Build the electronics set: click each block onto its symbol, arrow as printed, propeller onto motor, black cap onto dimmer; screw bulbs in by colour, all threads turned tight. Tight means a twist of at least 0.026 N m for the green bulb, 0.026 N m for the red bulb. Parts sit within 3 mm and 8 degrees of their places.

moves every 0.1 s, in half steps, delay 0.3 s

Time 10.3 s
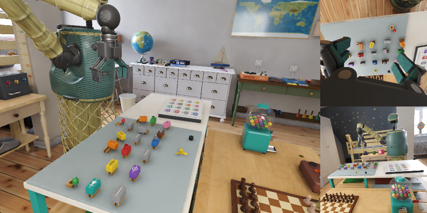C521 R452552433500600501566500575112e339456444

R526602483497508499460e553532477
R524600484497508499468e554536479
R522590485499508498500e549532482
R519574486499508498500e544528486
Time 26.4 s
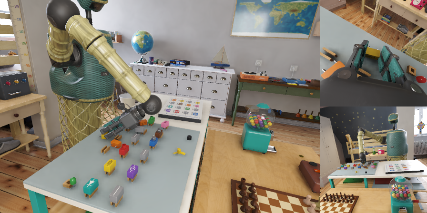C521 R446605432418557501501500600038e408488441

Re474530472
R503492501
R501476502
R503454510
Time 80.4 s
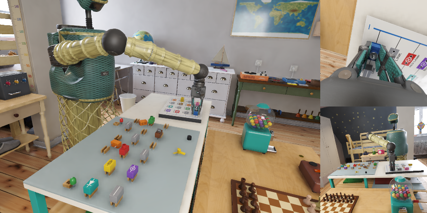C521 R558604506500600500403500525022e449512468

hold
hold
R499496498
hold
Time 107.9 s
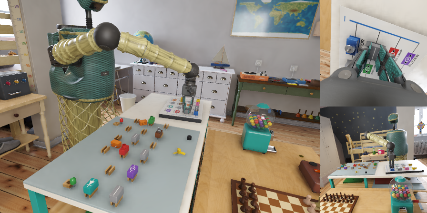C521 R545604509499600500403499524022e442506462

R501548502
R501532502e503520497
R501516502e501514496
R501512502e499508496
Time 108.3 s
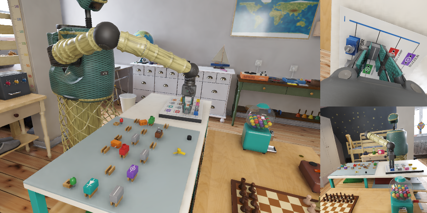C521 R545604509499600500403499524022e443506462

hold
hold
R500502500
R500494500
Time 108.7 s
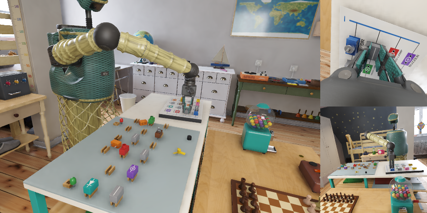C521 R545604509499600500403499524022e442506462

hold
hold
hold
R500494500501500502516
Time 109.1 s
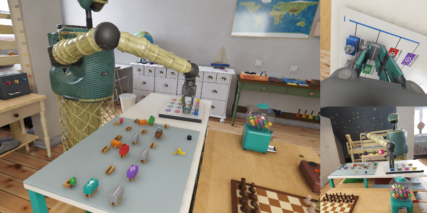C521 R545604509499600500403499524022e442505462

hold
hold
hold
hold
hold
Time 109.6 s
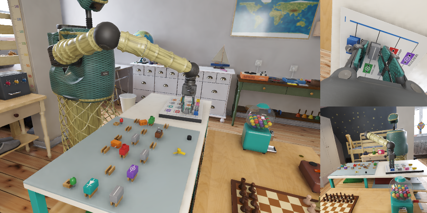C521 R545603509498600500403498524038e442505462

hold
R501486502
R497468499
R484448482e473472481
R468440460e456468466
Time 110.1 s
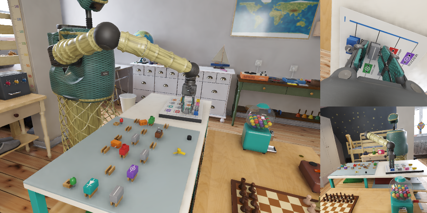C521 R545603509498600500403498524038e442505462

R452454435500502500500e441470452
R440478423500502500506e431482442
R438492417500502500500e426490439
R435498416e426492444
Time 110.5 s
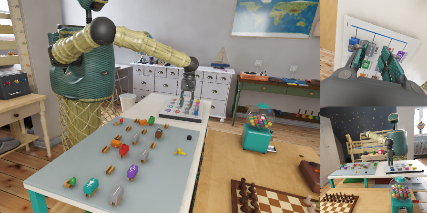C521 R540592503499600500403499524038e433498456

R435500416500502500500e424494446
R435500416500502500500e423496449
R435500414500502500500e424498453
R434500416e423498457
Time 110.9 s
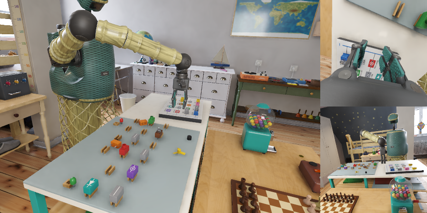C521 R526590485499600500403499526044e417496443

R434500416501504502500e422502460
R436500417e423502463
R437500415500502500500e424504465
R436500417498502501500e423506468
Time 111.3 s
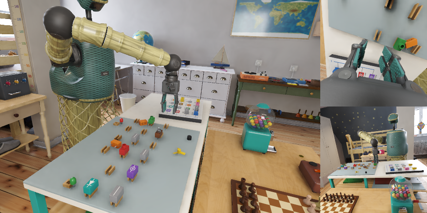C521 R513591469500600500404500527044e404496435

R436498417498502501500e424508472
R436500417500502500500e425508475
R436500417500502500500e424508478
R437502419500502500500e429510481
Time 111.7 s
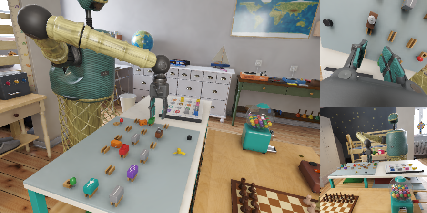C521 R499591451500600500404500529044e387497427

R445502427498502501500e438512484
R456504441498502501500
R471508461
R483508478500502500500
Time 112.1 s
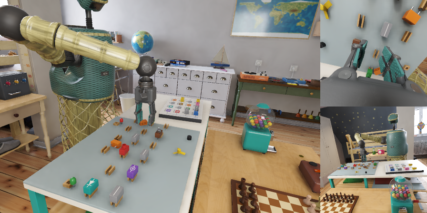C521 R484591431501600501405500531044e367500422

R493506492
hold
R501498502
R501498502
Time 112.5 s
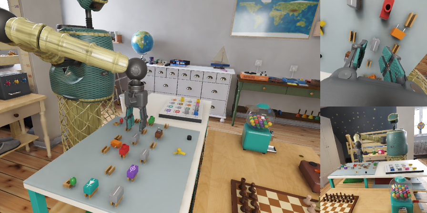C521 R478593423501600501405500532044e362501421

hold
R503500501
R503500503
R503500503
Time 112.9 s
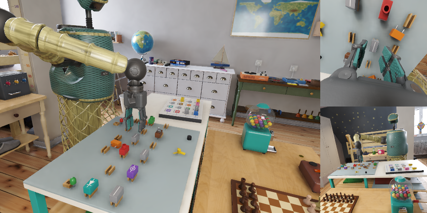C521 R478593423501600500405500532044e362501421

hold
hold
R500518500
R498536501498498501500
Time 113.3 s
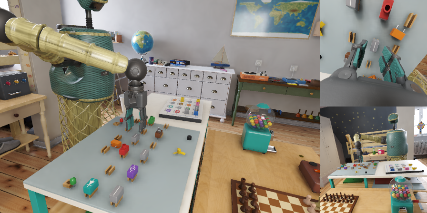C521 R478593423501600500405500532044e362501421

R498546501e509522495
R498544501e509524495
R497534499e505518496
R499518498500500500500
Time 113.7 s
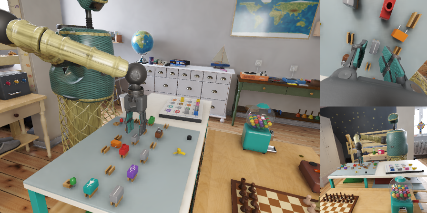C521 R478598423500600500405500531044e363502420

hold
R499502503
R501500502500500500460
R500500500500500500460
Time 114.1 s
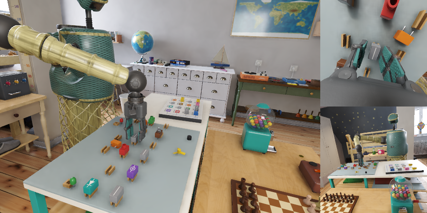C521 R478604423500600500405500531044e364506420

R500500500500500500461
hold
hold
hold
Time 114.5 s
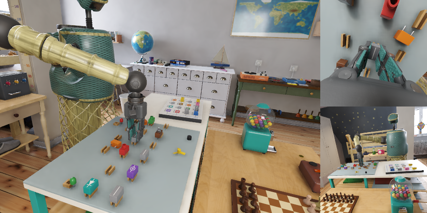C521 R478604423500600500405500531022e364506420

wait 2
R501482502
R502462506
R511438522e502474508
R525428545e516468512
R539444570e538468515
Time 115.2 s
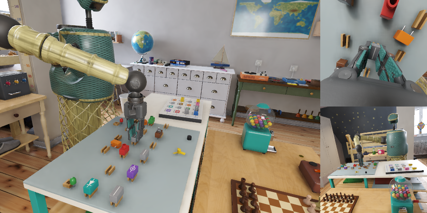C521 R478603423500600500405500531022e364505420

R551468587e556474518
R555490596500498500500e567482521
R557498600e570486522
R557500600500498500500e575488525
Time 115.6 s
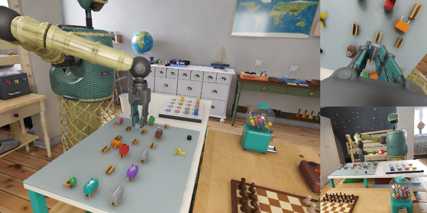C521 R484589434500600500405500531022e371497423

R556500598e576490526
R554500598e575490531
R556498598502498499500e576490535
R557498600e577492537
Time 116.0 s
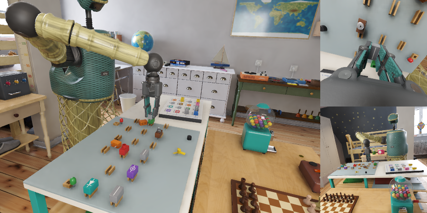C521 R496589455499600499405500530022e387495429

R556500598500498500500e578494540
R554500598e577496543
R554500598e575498545
R554500598499498498500e575498550
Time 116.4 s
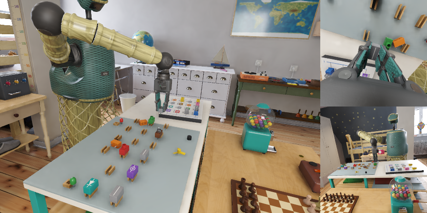C521 R508589476499600500404499529022e404492437

R554500598e573500552
R554498598502498499500e573500557
R556498598502498499500e571502559
R555500596e570506562
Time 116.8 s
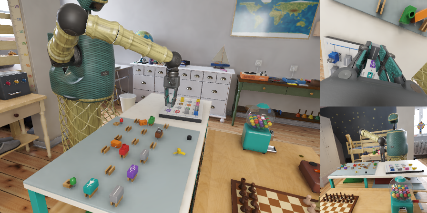C521 R519589495499600499404500528022e417492445

R554500596e567506565
R554500596499498498500e566508569
R554500596e565512572
R554500598e561514573
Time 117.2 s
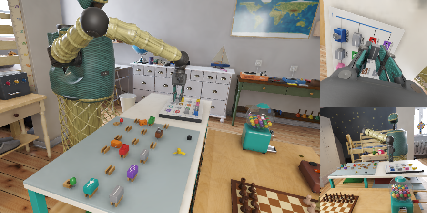C521 R533589519499600499404499527022e437493462

R554500598500498500500e561514579
R554502596e558516582
R553506594e553520582
R547514584501498497500e546524573
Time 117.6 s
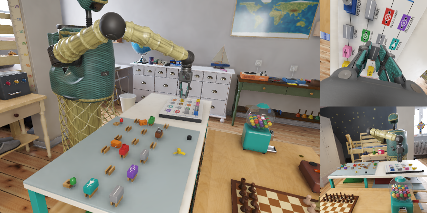C521 R543589537499600499403500526022e448495474

R539518570e538526561
R525522545
R510522520
R501514504
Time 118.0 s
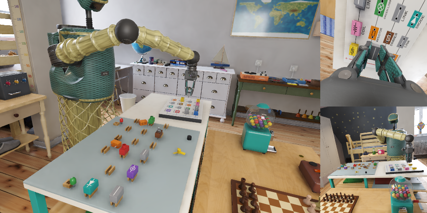C521 R556591559499600499403499524022e462501495

hold
hold
hold
hold
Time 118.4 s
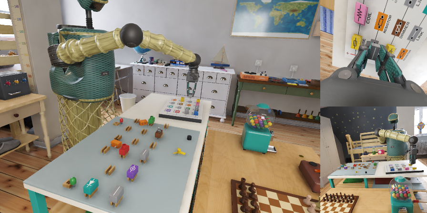C521 R558595563499600499403500524022e463503497

hold
R499498498
hold
hold
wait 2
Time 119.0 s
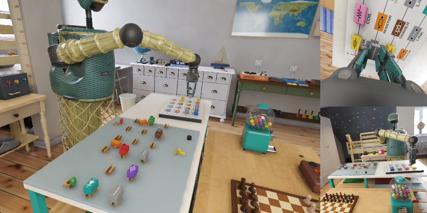C521 R558594563500600500403500524022e463503497

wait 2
R501510502
R503522503501500502500
R503526503
R503526501
R500524500e503518497
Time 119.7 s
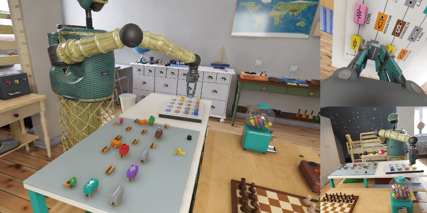C521 R558597564499600500403499524022e464504498

R498524501
R499530498
R501536502
R501538502
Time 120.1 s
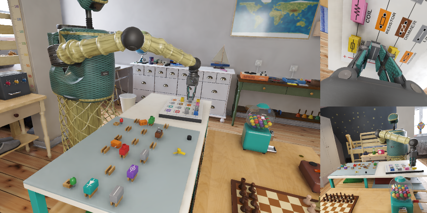C521 R558601564499600500403499524022e465507498

R500548500
R499550498
R500548500
R500532500e503520497
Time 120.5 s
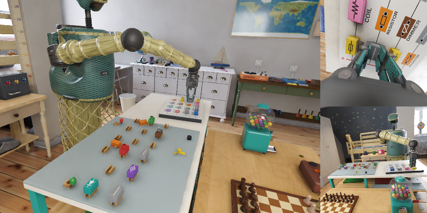C521 R558604564499600500403499524022e466509499

R500516500
R500512500
hold
hold
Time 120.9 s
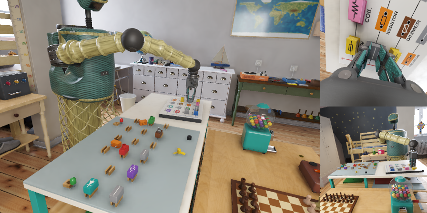C521 R558604564499600500403500524022e465509498

R500502500
R500494500
hold
R500496500
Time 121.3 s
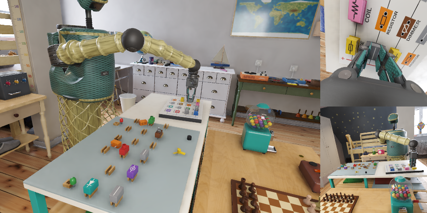C521 R558604564499600500403499524022e465509498

hold
hold
R500496500501500502516
hold
hold
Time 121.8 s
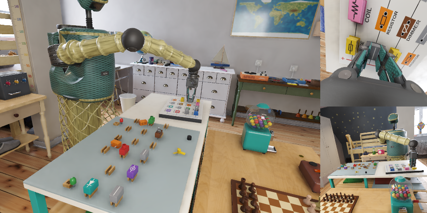C521 R558604564499600500403499524022e465508498

R499500503
hold
hold
hold
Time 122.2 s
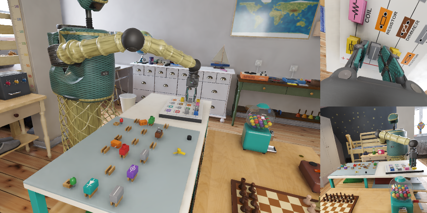C521 R558603564498600500403498524038e465509498

R500484500
R499466496
R490448474e481472474
R479442446e467466448
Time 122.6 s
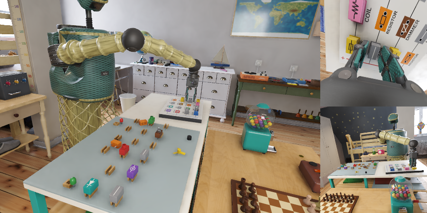C521 R558603564498600500403498524038e465508498

R468458420e457468432
R462478405500500500506e452474423
R460494401e450484421
R462498399e449488424
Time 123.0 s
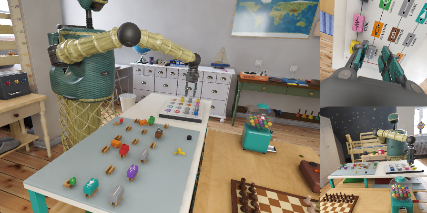C521 R555592556499600500403499524038e461503493

R460500399500502500500e447492426
R459500396e443492426
R459500398e445494431
R459500398e444496436
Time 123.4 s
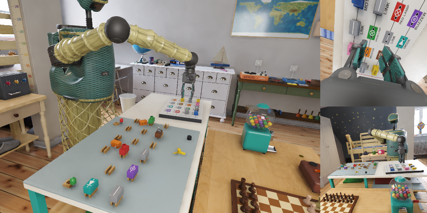C521 R545591532499600500403499525044e447498472

R460500399499502503500e443498440
R460500399e443498445
R460500399500502500500e441498445
R460500399e439502446
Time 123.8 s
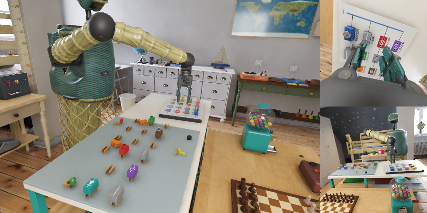C521 R536591509499600500403499526044e434497457

R460498399e441502452
R462500399498502501500e439504454
R460498399e440504456
R460498399e441506460
